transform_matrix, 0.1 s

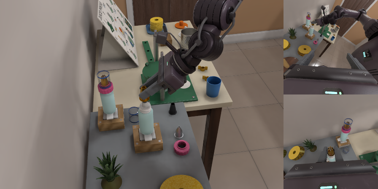R 518 -332 1010, 72 -17 -67, -23 -97 0, 22. L 309 47 1182, -5 -87 -50, -90 -18 39, 110. Camera 592 245 1497, -9 -76 -65, -98 16 -6
right matrix: 0.654 -0.228 0.722 0.518 -0.157 -0.974 -0.166 -0.332 0.740 -0.005 -0.672 1.010; gripper: 0.022
left matrix: 0.429 -0.902 -0.050 0.309 -0.470 -0.176 -0.865 0.047 0.771 0.395 -0.499 1.182; gripper: 0.110

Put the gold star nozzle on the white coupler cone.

right matrix: 0.654 -0.228 0.721 0.519 -0.157 -0.974 -0.166 -0.332 0.740 -0.005 -0.672 1.008; gripper: 0.013
left matrix: 0.429 -0.902 -0.049 0.309 -0.469 -0.176 -0.865 0.047 0.772 0.394 -0.499 1.181
